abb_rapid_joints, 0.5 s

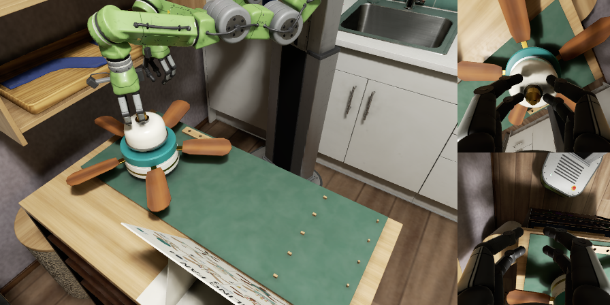R joints -6 -23 81 60 106 163 -4, 462 -156 138, 0 0 -100, -45 89 0, 31, tips 18 -24 146, 18 23 146, -18 23 146, -18 -23 146. L joints -9 47 45 14 130 134 -149, 669 101 218, 0 0 -100, -32 -95 0, 37, tips 18 28 146, 18 -26 146, -18 -25 146, -18 25 146. Torso joints 748. Base. Camera 888 878 786, -41 -59 -69, -81 59 -3
T_ROB_R: MoveAbsJ [-6.3,-23.0,80.9,60.0,106.3,163.4,-4.2], vmax, fine, tool0;
T_ROB_R: g_MoveTo 31.1;
T_ROB_R: Set_thumb [18.2,-23.8,146.3];
T_ROB_R: Set_index [18.4,23.3,146.1];
T_ROB_R: Set_middle [-18.4,23.1,146.1];
T_ROB_R: Set_ring [-18.4,-23.0,146.1];
T_ROB_L: MoveAbsJ [-9.2,47.2,45.0,13.8,130.3,134.3,-149.4], vmax, fine, tool0;
T_ROB_L: g_MoveTo 37.3;
T_ROB_L: Set_thumb [18.4,27.6,146.1];
T_ROB_L: Set_index [18.4,-25.6,146.4];
T_ROB_L: Set_middle [-18.4,-24.6,146.4];
T_ROB_L: Set_ring [-18.4,24.7,146.3];
Set_torso [747.6];
Set_base [0.0,0.0,0.0];

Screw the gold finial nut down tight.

T_ROB_R: g_MoveTo 31.2;
T_ROB_R: Set_thumb [18.2,-23.9,146.2];
T_ROB_R: Set_index [18.4,23.4,146.1];
T_ROB_R: Set_middle [-18.4,22.8,146.2];
T_ROB_R: Set_ring [-18.4,-23.1,146.0];
T_ROB_L: MoveAbsJ [-8.4,46.4,42.0,19.9,127.2,138.6,-124.2], vmax, fine, tool0;
T_ROB_L: g_MoveTo 40.6;
T_ROB_L: Set_thumb [18.4,28.1,146.7];
T_ROB_L: Set_index [18.4,-28.1,146.6];
T_ROB_L: Set_middle [-18.4,-27.0,146.3];
T_ROB_L: Set_ring [-18.4,27.6,146.3];
Set_base [-0.1,0.0,0.0];
